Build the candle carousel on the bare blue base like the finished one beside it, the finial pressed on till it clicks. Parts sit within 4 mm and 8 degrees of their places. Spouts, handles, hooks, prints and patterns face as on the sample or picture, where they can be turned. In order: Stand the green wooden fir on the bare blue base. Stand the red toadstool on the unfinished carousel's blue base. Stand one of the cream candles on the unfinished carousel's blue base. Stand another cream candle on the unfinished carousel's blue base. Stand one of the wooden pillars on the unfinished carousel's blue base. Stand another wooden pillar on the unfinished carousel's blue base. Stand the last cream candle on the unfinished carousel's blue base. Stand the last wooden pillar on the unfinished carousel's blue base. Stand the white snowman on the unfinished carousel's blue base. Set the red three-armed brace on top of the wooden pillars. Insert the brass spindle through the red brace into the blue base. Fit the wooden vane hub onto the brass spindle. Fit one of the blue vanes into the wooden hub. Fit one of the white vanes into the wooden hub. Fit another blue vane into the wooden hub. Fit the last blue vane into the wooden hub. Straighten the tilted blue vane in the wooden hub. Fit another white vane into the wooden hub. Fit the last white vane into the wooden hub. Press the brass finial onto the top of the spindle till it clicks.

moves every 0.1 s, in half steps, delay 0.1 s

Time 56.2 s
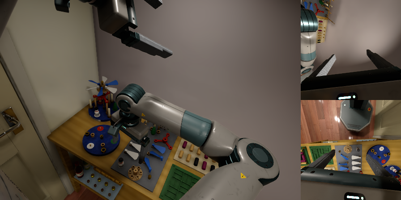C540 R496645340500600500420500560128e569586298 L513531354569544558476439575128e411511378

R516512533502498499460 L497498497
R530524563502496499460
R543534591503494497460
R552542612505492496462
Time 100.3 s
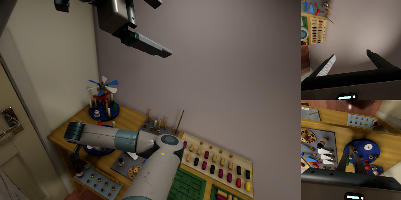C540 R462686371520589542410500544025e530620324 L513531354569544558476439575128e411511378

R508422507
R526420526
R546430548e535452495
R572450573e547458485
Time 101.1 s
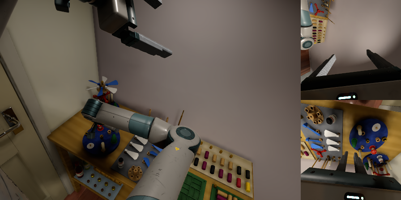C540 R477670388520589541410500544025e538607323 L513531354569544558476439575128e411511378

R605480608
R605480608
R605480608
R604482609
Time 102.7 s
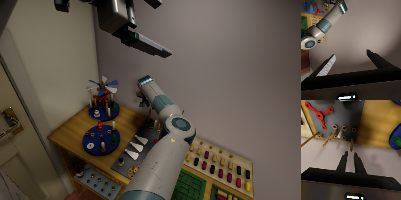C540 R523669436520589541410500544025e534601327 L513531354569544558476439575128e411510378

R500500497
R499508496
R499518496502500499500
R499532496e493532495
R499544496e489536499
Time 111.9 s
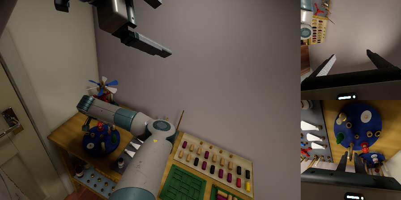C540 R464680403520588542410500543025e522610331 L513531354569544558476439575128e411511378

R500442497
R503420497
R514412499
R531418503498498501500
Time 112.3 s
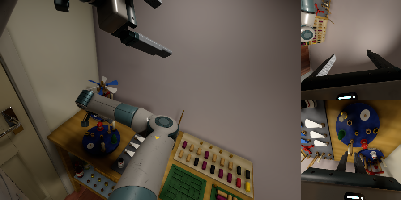C540 R464671403520588542410500543025e523605331 L513531354569544558476439575128e411511378

R563440511494494502500e550468483
R595462516491492505500
R619482520488488504500
R631492523488486504500
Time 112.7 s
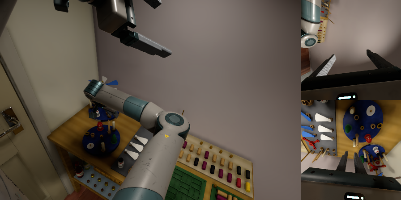C540 R474662405518590540409500541025e529599329 L512531354569544558476439575128e411511378

R637496523488486504500
R638498525488486504500
R641498525488486504500
R641500525488486504500
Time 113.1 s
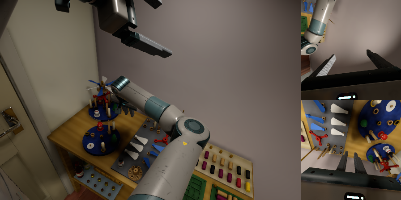C540 R495662409512593535406500533025e542597323 L513531354569544558476439575128e411511378

R641500525488486504500
R640502523488486504500
R640502523487486503500
R636504522487486503500
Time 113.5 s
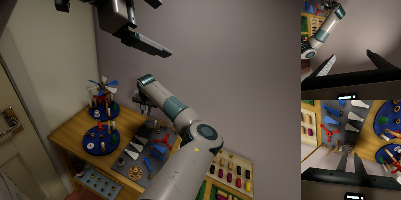C540 R517662413507596529403500526025e549595318 L513531354569544558476439575128e411510378

R620514519488488502500
R601526516491490502500
R567536510
R538536505
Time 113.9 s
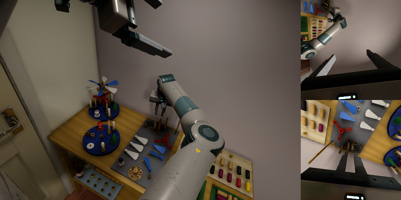C540 R536665416504597523402499519025e550596317 L513531354569544558476439575128e411510378

R517526502
hold
hold
hold
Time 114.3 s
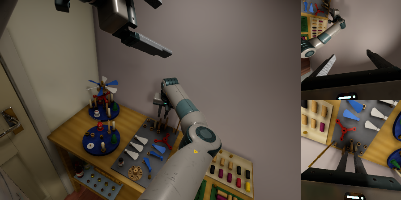C540 R539669417504597522402499519025e549598318 L513531354569544558476439575128e411510377

hold
R497508497
R497518497502500499500
R497534497
R497546497503500497500
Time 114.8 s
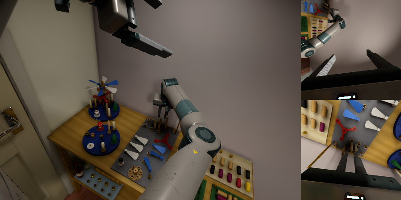C540 R539671417504597522402500519025e549599318 L513531354569544558476439575128e411510378

R499552498
R499548498
R499540498
R497530497
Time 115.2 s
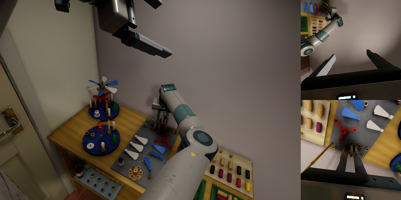C540 R539678417505597523402501519025e548603317 L513531354569544558476439575128e411510378

hold
hold
hold
hold
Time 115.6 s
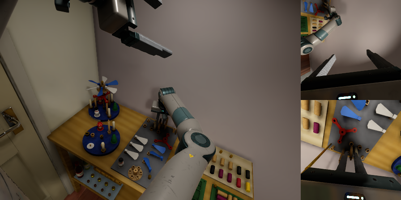C540 R539682417505597524402501519025e547605317 L513531354569544558476439575128e411510378

hold
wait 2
R500498497500500500475
hold
hold
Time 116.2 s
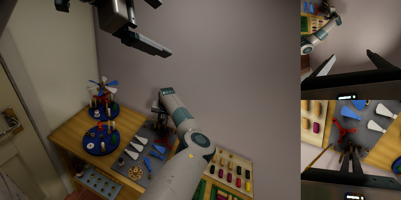C540 R539682417505597524402501519011e547605317 L513531354569544558476439575128e411510378

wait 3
R500492497
R500482497
R499470496
R497460497
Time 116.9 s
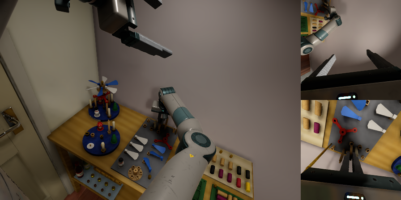C540 R539681417505597524402501519011e548605317 L513531354569544558476439575128e411510378

R485452491
R468442482e510480497
R439440469
R408444456
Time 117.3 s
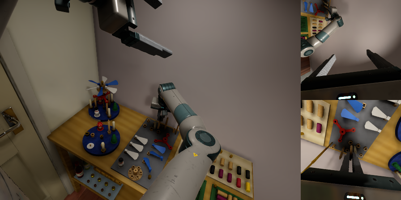C540 R536674416505597524402501519011e549601317 L513531354569544558476439575128e411510378

R385452444
R370458435
R364462433
R361464432
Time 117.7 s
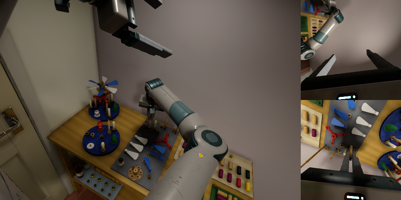C540 R519667408506597524402501519011e552598315 L513531354569544558476439575128e411510378

R361464432
R359464431
R359466431
R361466430
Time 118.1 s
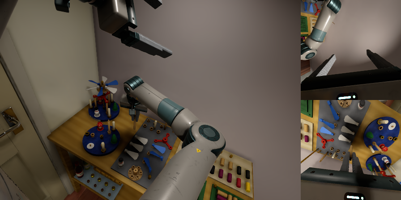C540 R497661398505597524402501519011e550595317 L513531354569544558476439575128e411511378

R361470432e448498537
R364480433e443502538
R370500435
R383526441
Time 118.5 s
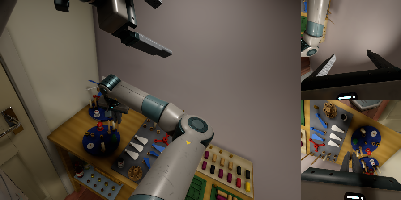C540 R476657387505597524402501519011e543594322 L513531354569544558476439575128e411510378

R404550451
R430574464
R457580476
R476572486
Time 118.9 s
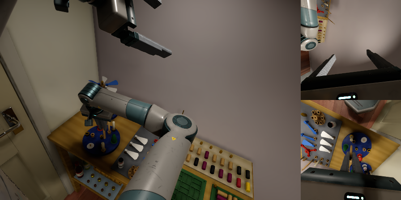C540 R461665380506597523402501519011e534598327 L512531354569544558476439575128e411510378

R490552490
R496530495
hold
hold
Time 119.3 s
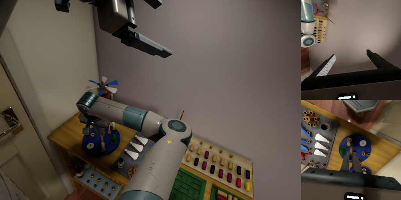C540 R459674379505597523402501519011e532604327 L513531354569544558476439575128e411510378

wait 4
R500500497
R500504497
R500508497
R500510497
